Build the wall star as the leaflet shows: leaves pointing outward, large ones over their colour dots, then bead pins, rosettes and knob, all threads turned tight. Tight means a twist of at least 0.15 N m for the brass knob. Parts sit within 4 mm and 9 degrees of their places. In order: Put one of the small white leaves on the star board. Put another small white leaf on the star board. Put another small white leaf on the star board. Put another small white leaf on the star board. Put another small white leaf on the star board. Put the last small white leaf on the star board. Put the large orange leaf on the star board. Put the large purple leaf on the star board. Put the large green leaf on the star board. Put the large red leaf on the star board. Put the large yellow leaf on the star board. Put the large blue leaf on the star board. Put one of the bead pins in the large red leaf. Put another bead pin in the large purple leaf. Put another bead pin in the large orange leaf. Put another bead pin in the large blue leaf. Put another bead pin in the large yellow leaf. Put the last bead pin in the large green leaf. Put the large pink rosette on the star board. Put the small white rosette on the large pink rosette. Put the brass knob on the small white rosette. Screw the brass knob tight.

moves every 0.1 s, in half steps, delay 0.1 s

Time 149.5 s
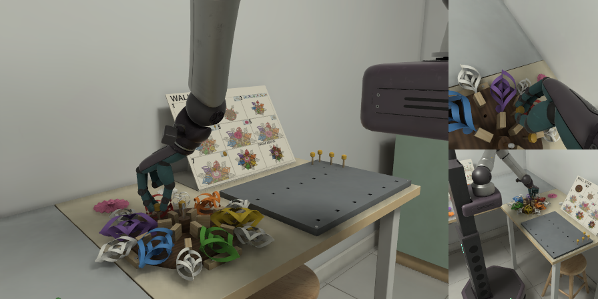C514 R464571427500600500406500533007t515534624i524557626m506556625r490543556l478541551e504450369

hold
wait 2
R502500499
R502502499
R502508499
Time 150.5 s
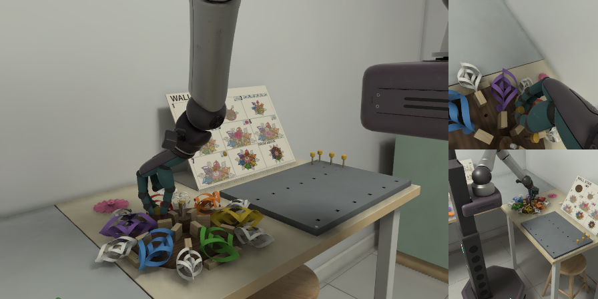C514 R464574427500600500406500533007t515534624i524557626m506556625r490543556l478541551e503452369

Rt500499500i500501500m500501500
Rt500497500i500503500m500503500
R502496499t500495500i500505500m500505500
R502488499t500492500i500510499m500510500r500500503l500499502e502496493
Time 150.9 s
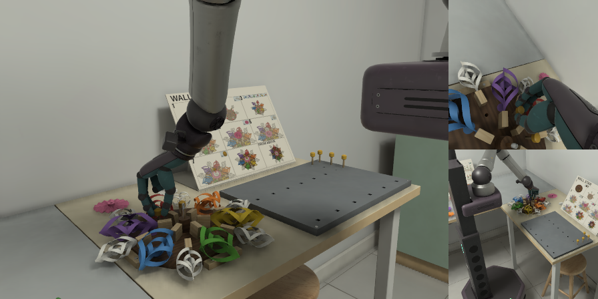C514 R464574427500600500406500533011t515532624i524559626m506557625r490543556l478541551e503452369

R502474501t500495500i499507500m500508500r500499503l500498505
R508452506t500499500r500498507l500499504
R517432514500502500500t500501500r500499503
R538432537500506500500i500499500r500500502l501500502
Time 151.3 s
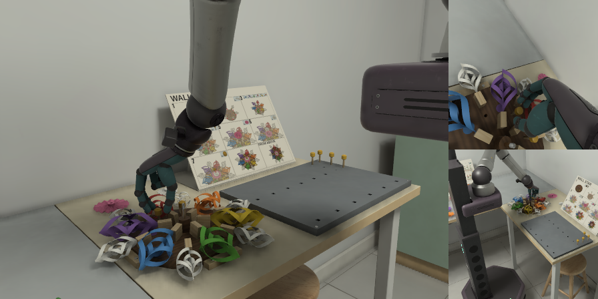C514 R464570427500600500406500533025t515527624i524567626m506567625r490541561l478540555e504448369

R562448561500510500500r500500502e514460531
R587470587500512500500l500500502e504486549
R604486603500514500500r500500502l500500502e499504565
R614494614500516500500r500500502e499512580
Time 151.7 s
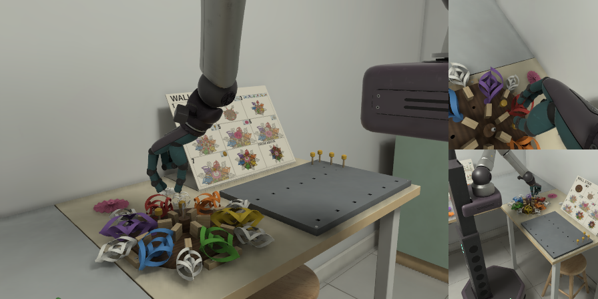C514 R471563434500600500407500537025t515527624i524566626m506567625r490541563l478540557e506443373

R619498617500516500500r500500502e502514589
R619498619500516500500l501500501e506518598
R619498619500516500500r500499501e510522602
R621498618500516500500l500499501e515524604
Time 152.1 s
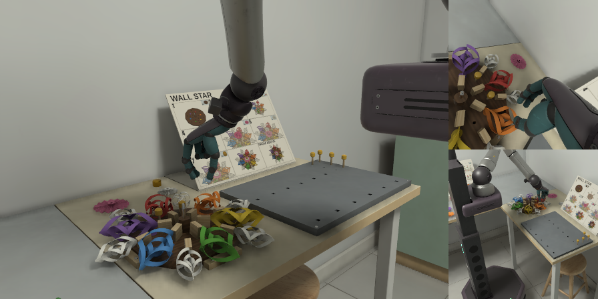C514 R488562452500600500410500545024t515527624i524566626m506567625r490541565l478540559e506445386

R621498618500516500500e519526607
R621498618500516500500e526528609
R621498618500516500500e533528609
R619498619500518500500e542530611
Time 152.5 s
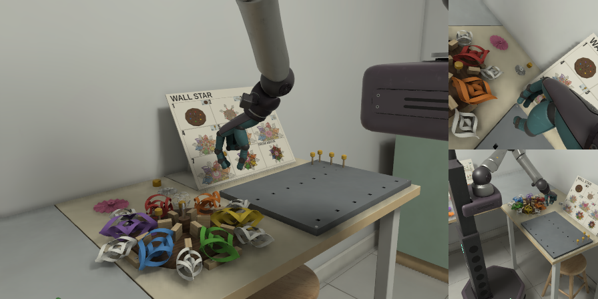C514 R507562470500600500415500552024t515527624i524566626m506567625r490540566l478539560e509448402

R621500618500518500500e547530609
R621500618500518500500e553532607
R621498618501516502500e558534604
R621498618500516500500e566538603
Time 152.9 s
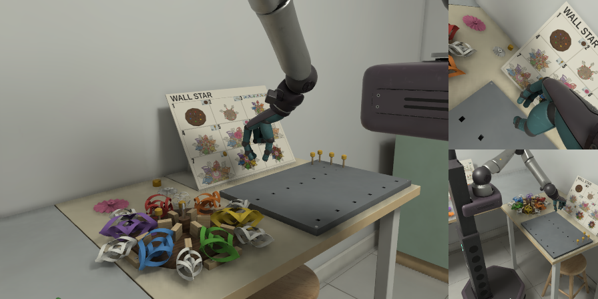C514 R525562489500600500420500560024t515527624i524566626m506567625r490540566l478539560e515453419

R619498619502516499500e571538598
R621500618502516499500e576538592
R619498619502516499500e583538590
R621498618500518500500e588544586
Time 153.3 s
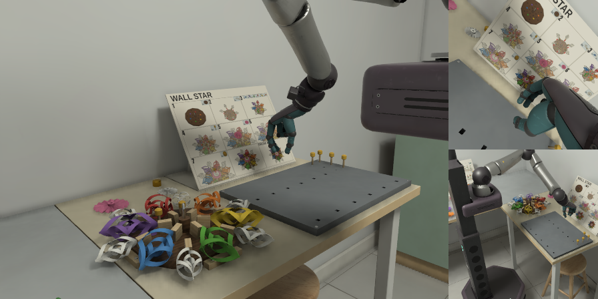C514 R545562510500600500426500567024t515527624i524566626m506567625r490540566l478539560e529460437

R619500617500516500500
R612508608500516500500
R600516597502514501500
R576518573502512501500
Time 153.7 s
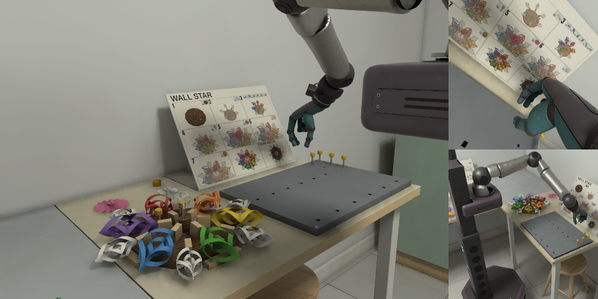C514 R563563528500600499432501573024t515527624i524566626m506567625r490540566l478539560e544467449

R550516548
R526510524
R511504509
hold
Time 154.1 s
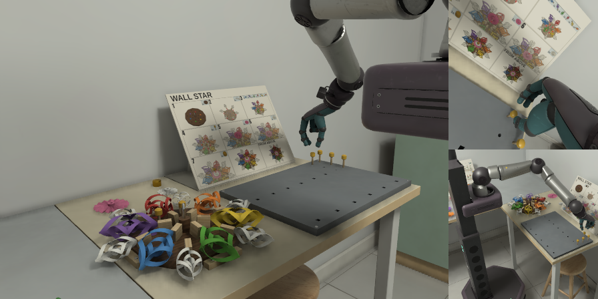C514 R571565535500600499435500576024t515527624i524566626m506567625r490540566l478539560e550470453

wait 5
R499498496
hold
hold
hold
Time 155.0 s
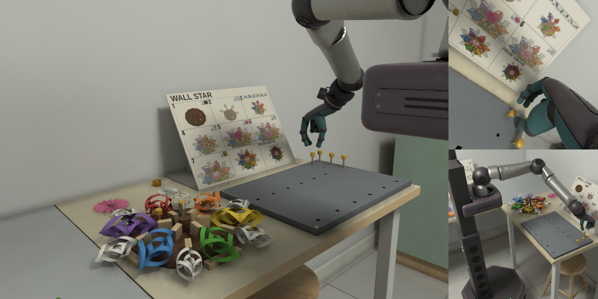C514 R571565536500600500435500576024t515527624i524566626m506567625r490540566l478539560e550471453

hold
R501502498
R501506498
R501518498
R499530498t500505500i500494500m500496500
R499540498
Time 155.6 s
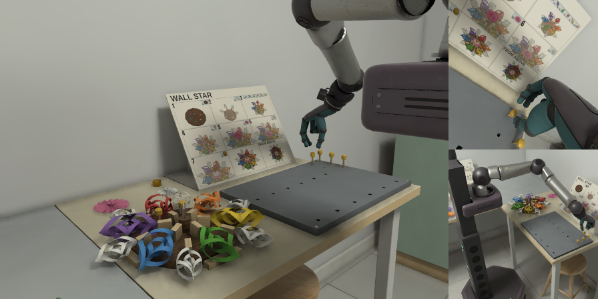C514 R571566536500600500435500576024t515527624i524566626m506567625r490540566l478539560e550471453

R499540498t500505500i500493500m500496500
R499532498t500505500i500493499m500495500
R501522498t500504500i500493499
Rt500505500i500494500m500495500
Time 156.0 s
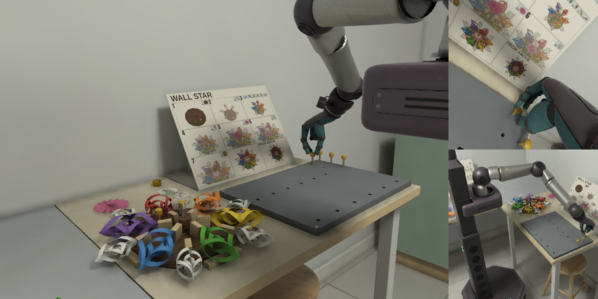C514 R571572536500600500435500576012t515533624i524558626m506562625r490540566l478539560e552475454

Rt500501500i499500500m500499500
Rt500507497i499499499m500497498r500500499l501500499
Rt501512496i499497498m500495497r500500497l501500497
Rt501515495i499495498m500493497
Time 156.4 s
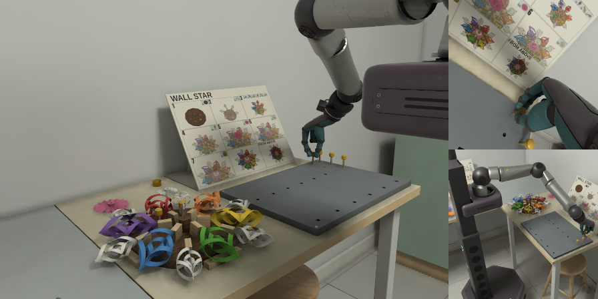C514 R571574536500600500435500576009t515534625i523555625m506560626r490540566l478539560e552476454

Rr500500497l501500497
R499490498i499494498m500492497r500500497l501501497
R499476498
R499442498i499495498m500491496r500500497l500500498
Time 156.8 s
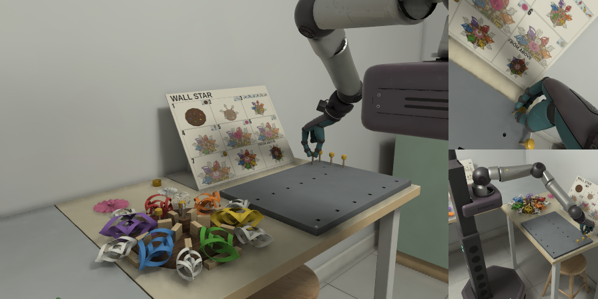C514 R571574536500600500435500576006t516536624i523554625m506561625r490540562l479539556e552476454

R498412494500502500500r500500497l500500498e475446485
R487394479500508500500e454430472
R471398459500516500500
R445424427500530500500r499501498l500501499
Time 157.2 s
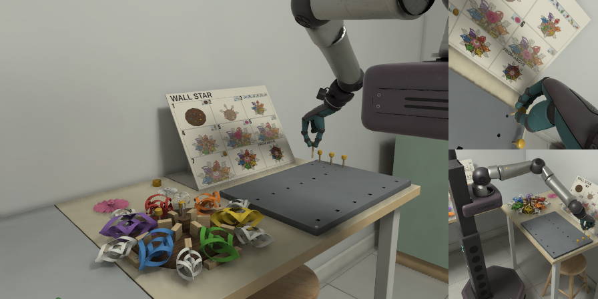C514 R570564535500600500436500577006t515536624i524554625m506560625r491540558l479540553e549469452

R422454398499542498500
R404478376499552498500e370432378
R397492364499556498500r500502499l500501499e373440363
R395496358500560500500e384444349
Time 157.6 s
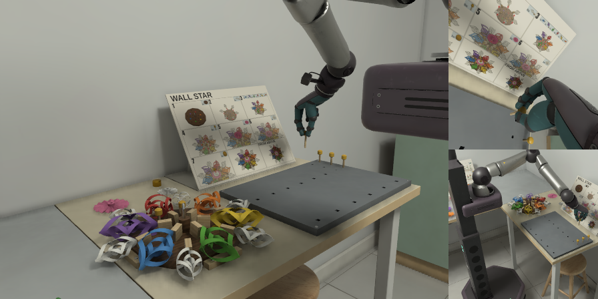C514 R560554523500600501451499587006t515536624i524554625m506560625r490540557l478541552e533456440

R396498356498560501500e401444344
R396500356498560501500e421440342
R397500358498560499500e446432349
R395500360499560498500e474418366
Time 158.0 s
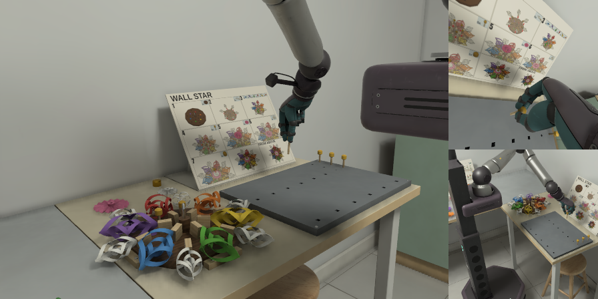C514 R544554502499600500481499598006t515536624i524554625m506560625r490542556l478541551e516448416

R395500360499560498500
R395500360500560500500
R395500360500560500500
R394498361500560500500e529434456
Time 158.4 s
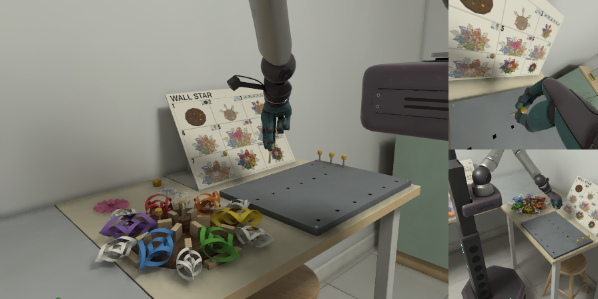C514 R525554478500600501517499598006t515536624i524554625m506560625r490542556l478541551e514432394

R391498359498560499500
R391498359498560501500t500512496i499497499r500501499
R391498359498560501500
R394500361498558501500
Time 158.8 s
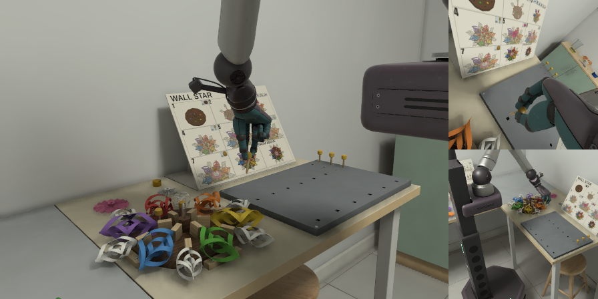C514 R511554459500600501544499590006t515536624i524554625m506560625r490542556l478541551e516427389

R397506366498556501500
R414526386498548501500
R431548410498538501500e465558488
R458572444498524501500
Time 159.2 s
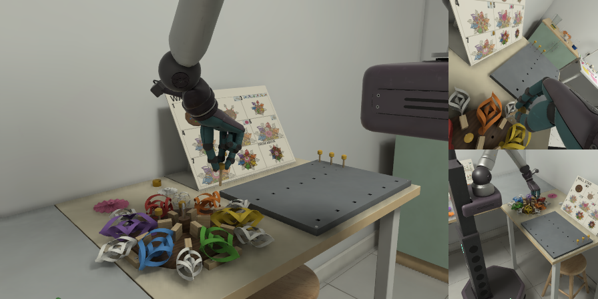C514 R495555439500600501568499573006t515536624i523554625m506561625r490543556l478541551e513429382

R479584471498514501500
R493574490
R499554496
hold
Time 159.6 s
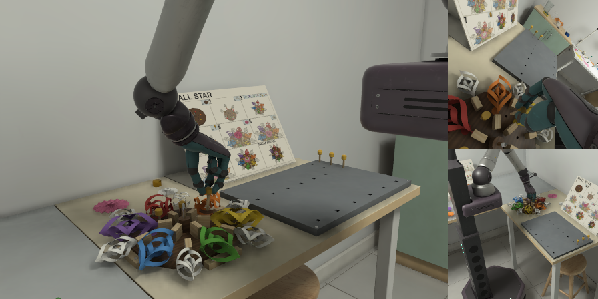C514 R490566432500600501576499565006t515536624i523554625m506561625r490543556l478541551e508440382

R502512499
hold
hold
hold
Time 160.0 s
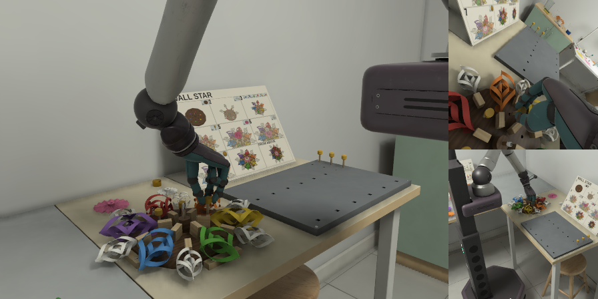C514 R489570431500600500576500565006t515536624i523554625m506561625r490543556l478541551e506443382

hold
hold
R504498501m499490495
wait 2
R502498501
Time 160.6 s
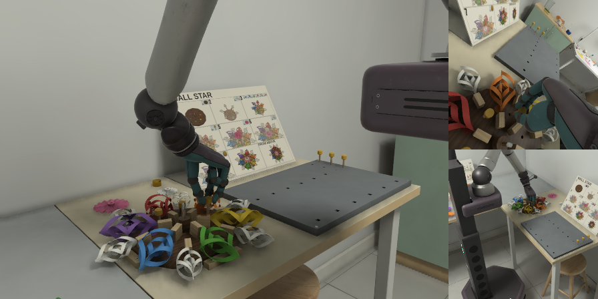C514 R490570432500600500576500565006t515536624i523554625m506560625r490543556l478541551e506443382

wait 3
R501498502
hold
R500500500
R500500500
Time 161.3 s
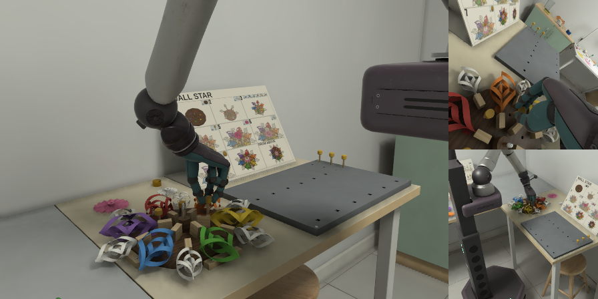C514 R489570432500600500576500565006t515536624i523554625m506560625r490543556l478541551e506443382

R502502499
R502506499
R502510499
R502510499
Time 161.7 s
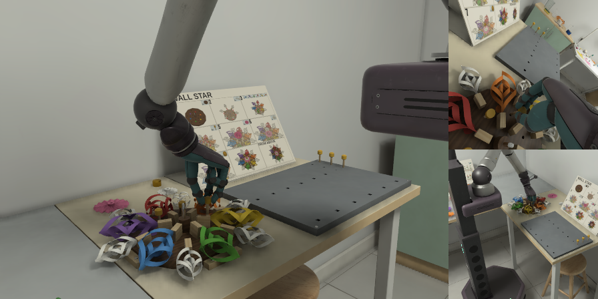C514 R489570432500600500576500565006t515536624i523554625m506560625r490543556l478541551e506443382

R502508499
hold
hold
hold
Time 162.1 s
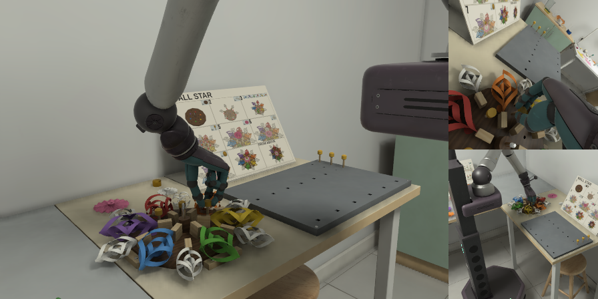C514 R489572432500600500576500565006t515536624i523554625m506560625r490543556l478541551e506445382

hold
R502500501
R502502501t499512496i500497499m500491496
R502508501
R502512499
R502512499
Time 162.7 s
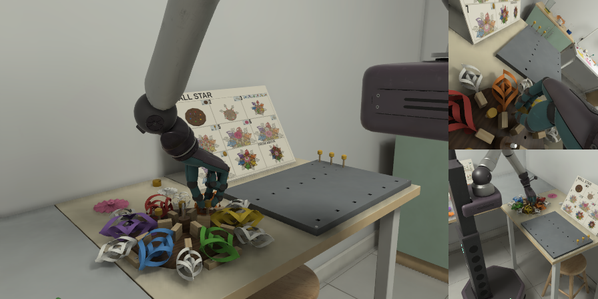C514 R489572432500600500576500565006t515536624i524554625m506560625r490543556l478541551e505445383

Rt499509497i499499499m500493497
Rt500503499i500499500m500498499
Rt500499500i500501500m500501500
Rt500497500i500503500m500503500
